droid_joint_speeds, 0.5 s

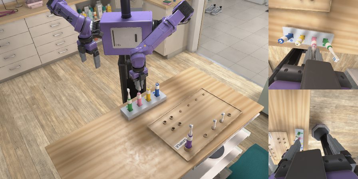R joints 152 29 46 94 108 104 -137, 475 -160 366, 0 0 -100, -57 -82 0, 94. L joints 137 20 44 108 -30 -70 112, 455 88 178, 0 0 -100, 59 -81 0, 14. Torso joints 787. Base. Camera 1432 151 1004, -75 -7 -65, -5 100 -5

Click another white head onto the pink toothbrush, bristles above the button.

[0.00, 0.01, 0.00, 0.00, 0.00, 0.00, 0.00, 0.00, -0.01, -0.01, 0.00, 0.00, 0.00, 0.01, 0.00, 0.99, 0.000, 0.000, 0.000, 0.000]
